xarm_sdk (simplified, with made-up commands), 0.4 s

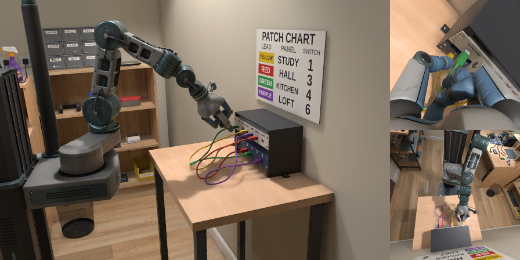R 595 89 976, 61 7 -79, 12 -99 1, 12, tips 0 -16 157, -15 0 129, 0 14 160, 23 0 97. Base. Camera 233 -1149 1372, 18 94 -30, 98 -20 -4
arm.set_servo_cartesian([594.5, 89.4, 976.1, 179.4, -37.9, 7.1])
arm.set_gripper_position(61)
arm.move_thumb(0.0, -16.3, 156.5)
arm.move_index(-14.9, 0.0, 129.4)
arm.move_middle(0.0, 14.2, 160.5)
arm.move_ring(22.7, 0.0, 96.7)
base.move(0.0, 0.0, 0.0)

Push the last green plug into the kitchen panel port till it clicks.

arm.set_servo_cartesian([594.2, 89.8, 976.4, 179.6, -37.7, 7.1])
arm.set_gripper_position(87)
arm.move_thumb(0.0, -17.3, 157.5)
arm.move_index(-17.8, 0.0, 126.8)
arm.move_middle(0.0, 17.6, 157.7)
arm.move_ring(23.5, 0.0, 98.3)
